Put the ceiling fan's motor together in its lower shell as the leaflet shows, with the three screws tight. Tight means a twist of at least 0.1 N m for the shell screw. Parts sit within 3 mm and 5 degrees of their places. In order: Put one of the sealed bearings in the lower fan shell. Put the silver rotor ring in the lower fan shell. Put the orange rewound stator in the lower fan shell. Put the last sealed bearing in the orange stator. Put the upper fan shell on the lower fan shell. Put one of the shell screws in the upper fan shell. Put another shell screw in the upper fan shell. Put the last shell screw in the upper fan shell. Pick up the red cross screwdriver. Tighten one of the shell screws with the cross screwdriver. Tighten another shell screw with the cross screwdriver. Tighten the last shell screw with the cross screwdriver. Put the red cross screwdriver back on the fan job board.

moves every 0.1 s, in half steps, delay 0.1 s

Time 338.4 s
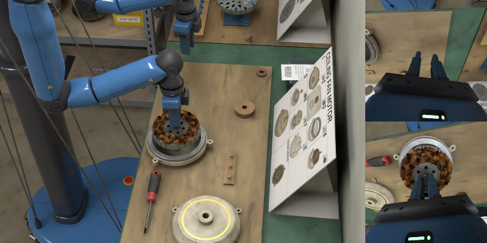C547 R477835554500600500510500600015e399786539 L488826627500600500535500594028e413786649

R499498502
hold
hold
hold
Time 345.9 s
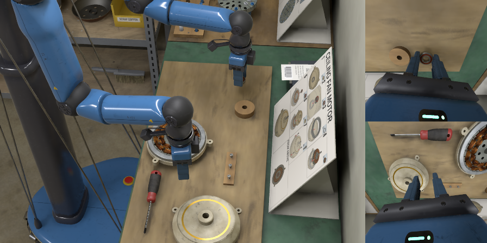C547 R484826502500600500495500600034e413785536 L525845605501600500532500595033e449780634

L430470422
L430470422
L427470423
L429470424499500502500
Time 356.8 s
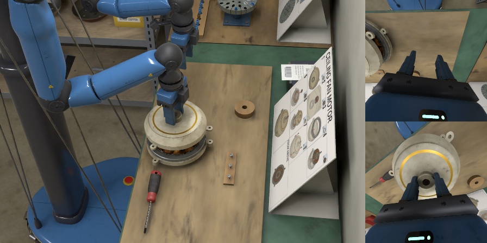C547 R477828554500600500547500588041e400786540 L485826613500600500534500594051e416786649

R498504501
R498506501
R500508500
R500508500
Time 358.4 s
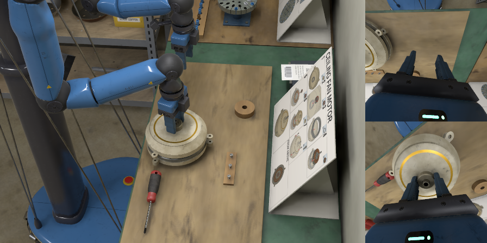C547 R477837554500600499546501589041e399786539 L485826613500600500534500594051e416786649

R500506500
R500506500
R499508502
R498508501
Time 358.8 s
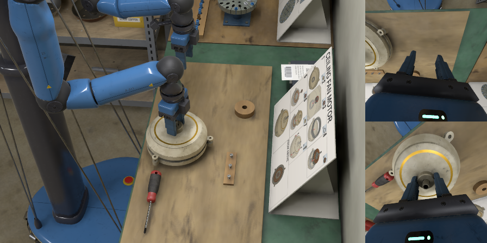C547 R477840554500600499546501589041e399786539 L485826613500600500534500594051e416786649

R498508499
R500508500
R500506500
R500502500
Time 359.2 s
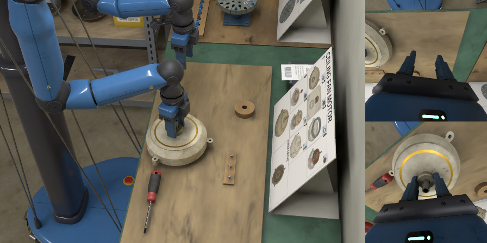C547 R477842554500600500546500589041e399786539 L485826613500600500534500594051e416786649

hold
hold
R498500499500498500500
R498502499500498500515
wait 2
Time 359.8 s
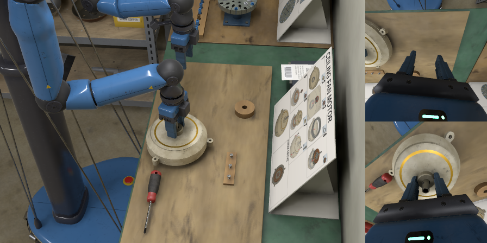C547 R477842554500600500545500589041e398786539 L485826613500600500534500594051e416786649

hold
R500500500
hold
R500496500
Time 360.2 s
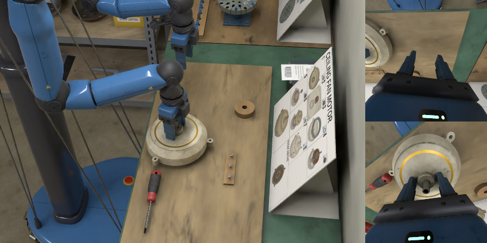C547 R477842554500600500545500589056e398786539 L485826613500600500534500594051e416786649

R500476500
R502454499500500500468
R513438489500496500500
R525438476500494500500
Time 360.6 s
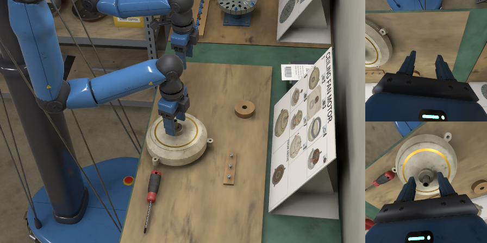C547 R478833552500600500544500590056e400786540 L485826613500600500534500594051e416786649

R546468458500490500500
R562506444499486502500
R566530439499486502500
R566540439500486500500
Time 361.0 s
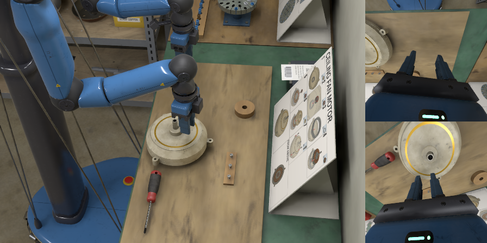C547 R490832541500600500536500593024e411786540 L485826613500600500534500594051e416786649

R563544440498486499500
R563544440499486498500
R563544440501486498500
R560544443500488500500
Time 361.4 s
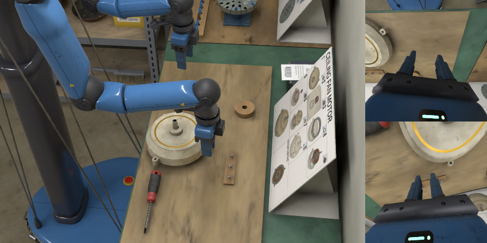C547 R504842528500600501526500597024e425783538 L485826613500600500534500594051e416786649

R551540454498490499500
R538534465499492498500
R522528479499494498500
R511520490
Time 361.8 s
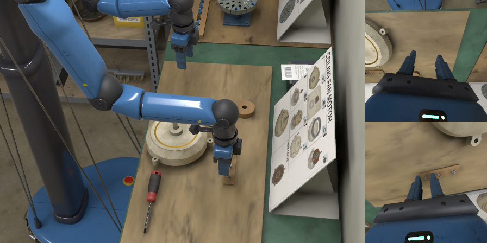C547 R513850519500600500519500598024e435780534 L485826613500600500534500594051e416786649

R502510499
R500502500
hold
hold
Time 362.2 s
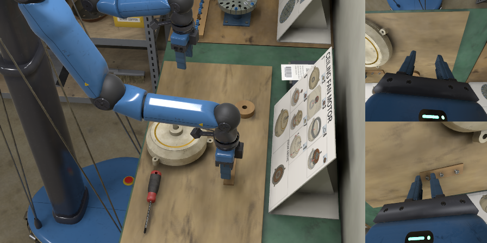C547 R513852519500600500519500598024e436780534 L485826613500600500534500594051e416786649

R501514502
R501524502
R499520502
R499514502500500500476
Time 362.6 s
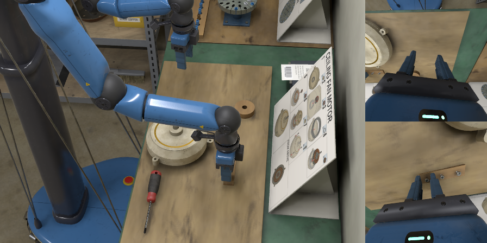C547 R514855519500600500519500598024e437779534 L485826613500600500534500594051e416786649

hold
hold
hold
hold
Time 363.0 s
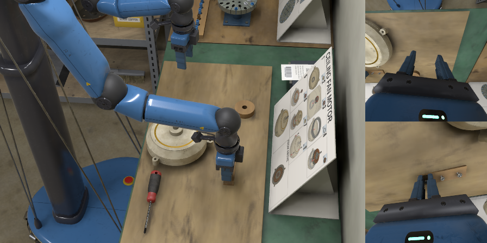C547 R514856519500600500519500598010e437779534 L485826613500600500534500594051e416786649

hold
R500496500
R498478499
R491458502500496500500
R465452507500478500500
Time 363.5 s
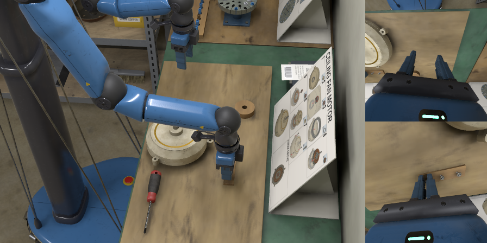C547 R513853519500600500519500598009e435780534 L485826613500600500534500594051e416786649

R436456514500462500500
R418462520500454500500
R414468521499450502500
R412472520501448502500
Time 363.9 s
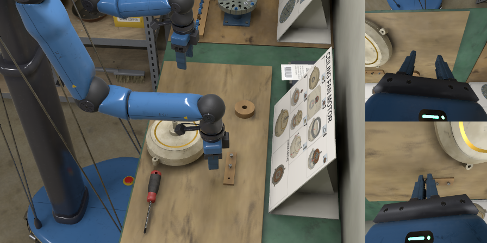C547 R499843523501600500490500599009e418785538 L485826613500600500534500594051e416786649

R414472521501448502500
R412474520499448502500
R412480520500448500500
R410494522500448500500
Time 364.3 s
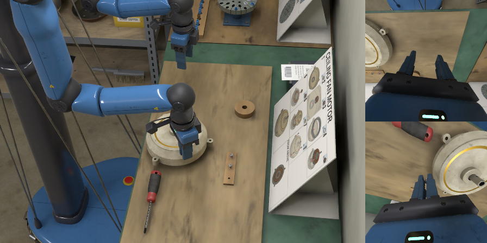C547 R480837527500600500452500588009e399786541 L485826613500600500534500594051e416786649

R412508520499448502500
R432522515499458502500
R454532511500472500500
R474532506500484500500
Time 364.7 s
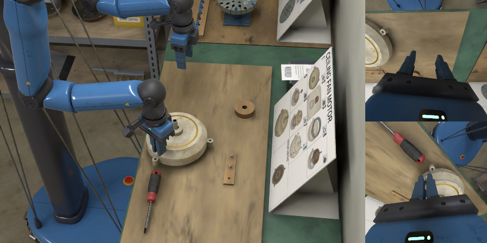C547 R463840532500600500425500566009e383784543 L485826613500600500534500594051e416786649

R487524503 L502500501
R496512501500498500500
hold
hold
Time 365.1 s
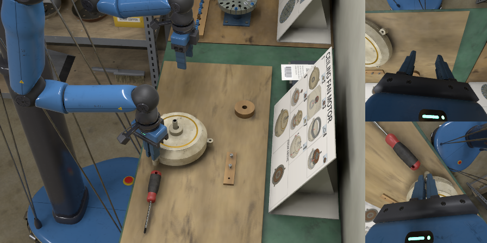C547 R461845532500600500421500562009e381783543 L485826613500600500534500594051e416786649

hold
R499502502
R499504502
R499508502
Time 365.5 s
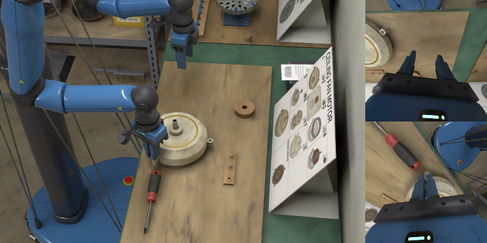C547 R460845532500600500422500562009e381783543 L485826613500600500534500594051e416786649

R500510500
R500510500
R500510500
R500510500
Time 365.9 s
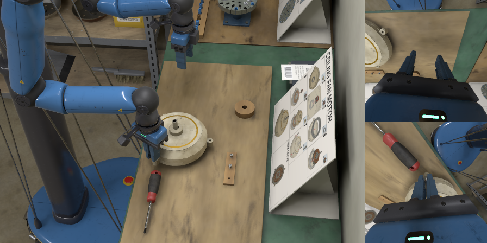C547 R460847532500600500422500562009e381783543 L485826613500600500534500594051e416786649

R500510500
R500510500
R500510500
R500506500
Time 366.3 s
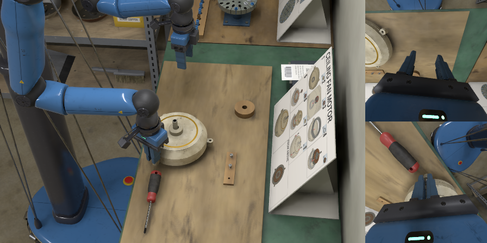C547 R460850532500600500422500562009e381783543 L485826613500600500534500594051e416786649

R500500500
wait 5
R500500500500500500513
hold
hold
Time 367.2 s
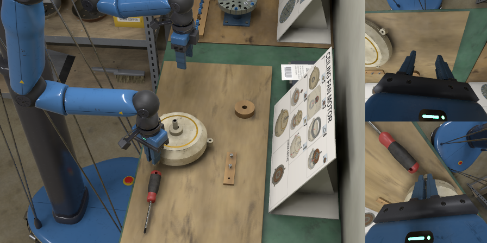C547 R460850532500600500422500562009e382783543 L485826613500600500534500594051e416786649

hold
hold
hold
hold
R502484501
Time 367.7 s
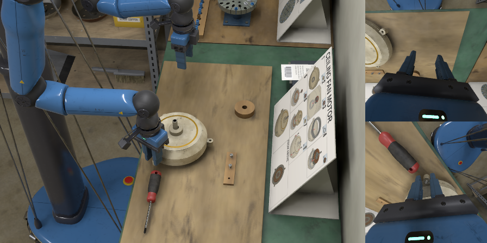C547 R460850532500600500422500562022e382783543 L485826613500600500534500594051e416786649

R504464501500502500500
R525454498500514500500
R557458496500530500500
R582472495502542501500
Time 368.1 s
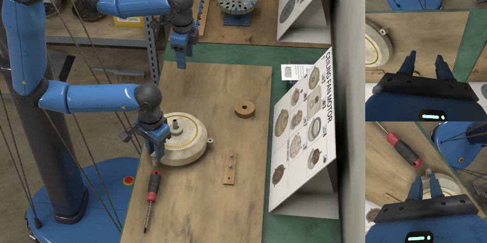C547 R467841532500600500429501571022e387784542 L485826613500600500534500594051e416786649

R595488494502548501500
R597498494500550500500
R594500496500550500500
R592504495500550500500
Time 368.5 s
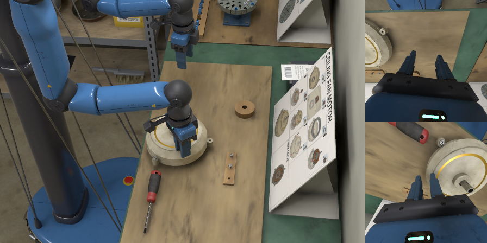C547 R488840531500600500461500592022e408786540 L485826613500600500534500594051e416786649

R592512495500548500500
R590522495500548500500
R588530494500548500500
R578532494501540498500
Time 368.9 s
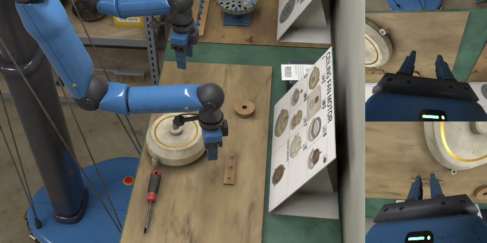C547 R508845529499600500498500600022e429782538 L485826613500600500534500594051e416786649

R561528495501532498500
R538526498501522498500
R518522501499510498500
R506514500
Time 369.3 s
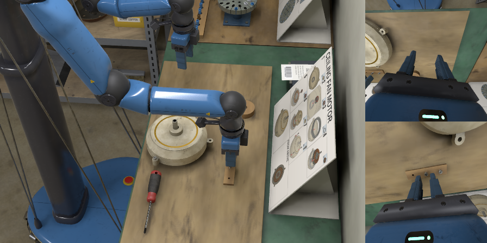C547 R518851529500600500515500599022e439778537 L485826613500600500534500594051e416786649

hold
hold
hold
hold
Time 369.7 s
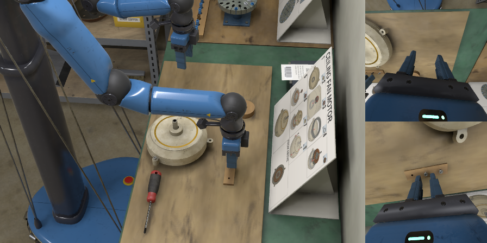C547 R518852529500600500515500599022e440778537 L485826613500600500534500594051e416786649

hold
R499512502
R499524502
R500522500
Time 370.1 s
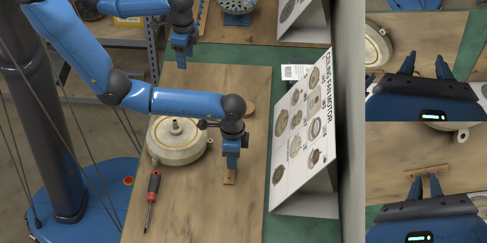C547 R518854529500600500515500599022e440778537 L485826613500600500534500594051e416786649

R500514500500500500477
R500506500
hold
hold
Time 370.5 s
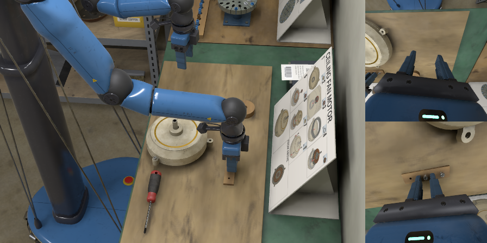C547 R518856529500600500515500599018e441778537 L485826613500600500534500594051e416786649

hold
hold
R500496500
R500478500
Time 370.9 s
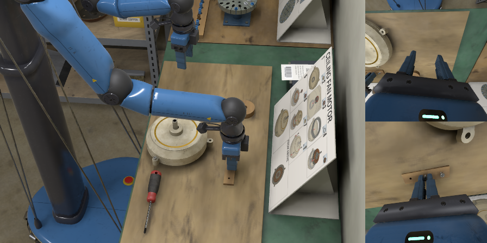C547 R518856529500600500515500599009e441778537 L485826613500600500534500594051e416786649

R497460505
R481454526
R466458551
R456464565
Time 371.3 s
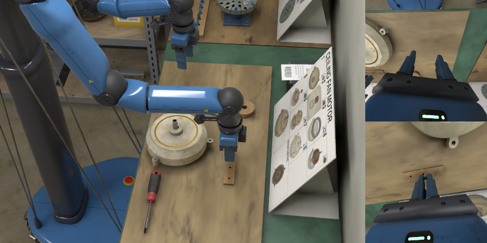C547 R514847534500600500515500599009e434780539 L485826613500600500534500594051e416786649

R453470568
R460484558
R469496546
R481506532
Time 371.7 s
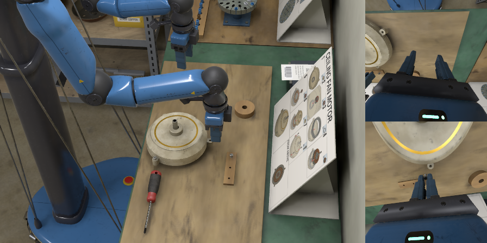C547 R506843547500600500515500599009e426783542 L485826613500600500534500594051e416786649

R489512518
R496508507502498501500
hold
R498500499500500500500
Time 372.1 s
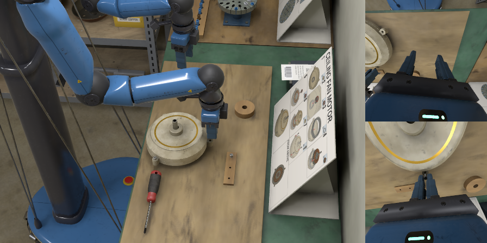C547 R504844550500600501514499599009e425783542 L485826613500600500534500594051e416786649

hold
hold
R500502500
R500504500
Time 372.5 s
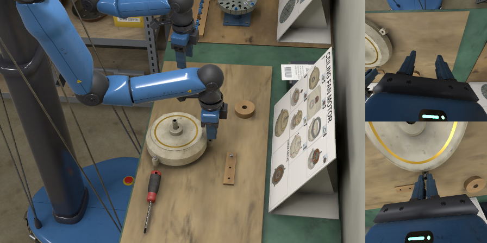C547 R504845550500600500514500599009e424783542 L485826613500600500534500594051e416786649

R500508500
R500510500
R500510500
R500510500
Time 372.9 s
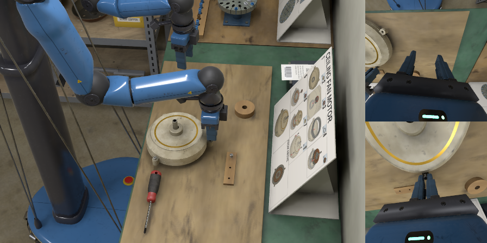C547 R504847550500600500514500599009e425783542 L485826613500600500534500594051e416786649

R500510500
R500510500
R500510500
R500510500
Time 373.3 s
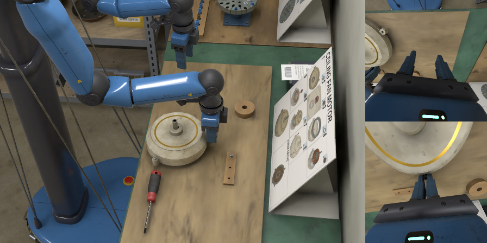C547 R504849550500600500514500599009e425783542 L485826613500600500534500594051e416786649

R500506500
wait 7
R500500500500500500513
hold
hold
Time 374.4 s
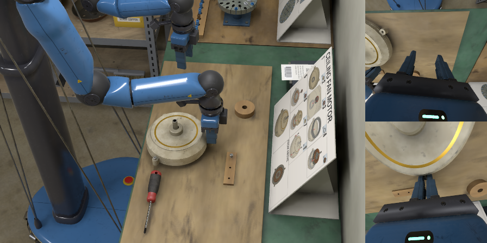C547 R504850550500600500514500599009e425783542 L485826613500600500534500594051e416786649

hold
hold
hold
R502488499 L506500508
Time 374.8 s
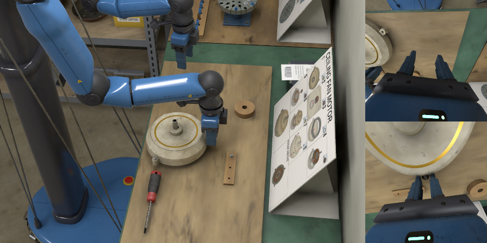C547 R504850550500600500514500599022e425783542 L485826613500600500534500594051e416786649

R507466496500498500500 L519500522
R525468482500494500500 L529500530
R554494460500488500500 L533500533
R566516453500484500500 L530500528
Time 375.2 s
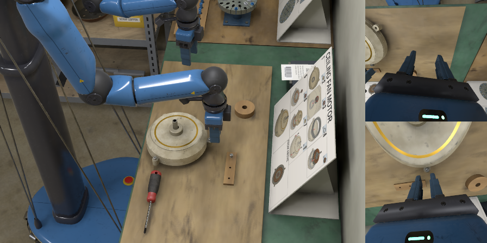C547 R510846545500600501509500600022e431782541 L491826619500600499534501594051e419786647

R558522459498486499500 L522500520
R538524473498492499500 L513498512
R518522486500496500500 L503498505
R505514495
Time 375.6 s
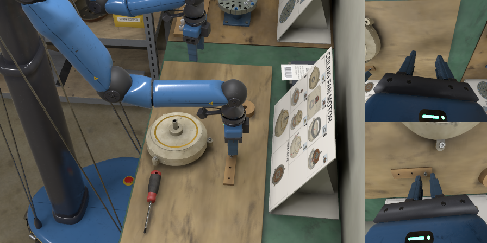C547 R520851539499600500502500600022e441778540 L494826622499600500534501594051e421786647

hold
hold
R500500500
hold
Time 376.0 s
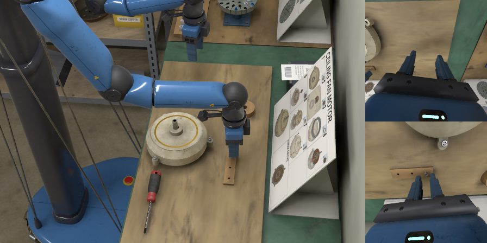C547 R519852539500600500502500600022e441778540 L494826622500600500534500594051e420786647

hold
R499512502 L500500500
R499524502
R500520500
